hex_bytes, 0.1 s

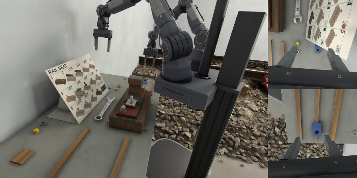R 151 333 1238, -1 100 1, -99 -1 11, 55. L -191 201 1032, -2 99 -13, -98 0 17, 72. Base. Camera 514, 3 42 91, 100 -8 0

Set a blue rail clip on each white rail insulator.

7F98018038008008007F67F880180080080080058A86C7137DF
